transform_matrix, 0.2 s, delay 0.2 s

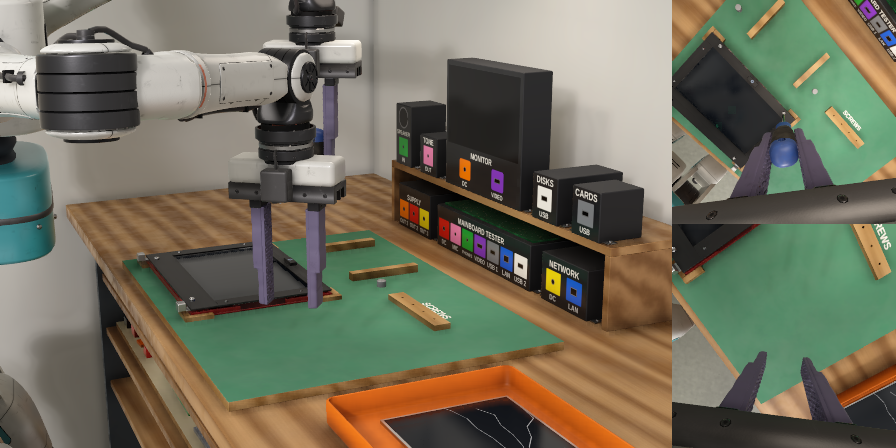R 395 -332 98, 0 0 -100, 82 -57 0, 50. L 496 -89 208, 0 0 -100, 87 -49 0, 31. Base. Camera 112 -1463 489, 28 93 -25, 96 -29 -2
right matrix: 0.568 0.823 0.003 0.395 0.823 -0.568 -0.002 -0.332 0.000 0.003 -1.000 0.098; gripper: 0.050
left matrix: 0.489 0.872 -0.001 0.496 0.872 -0.489 0.002 -0.089 0.001 -0.002 -1.000 0.208; gripper: 0.031
base: 0.000 0.000 0.000

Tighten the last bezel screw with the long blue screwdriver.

left matrix: 0.612 0.791 -0.002 0.496 0.791 -0.612 0.001 -0.089 0.000 -0.002 -1.000 0.187; gripper: 0.000
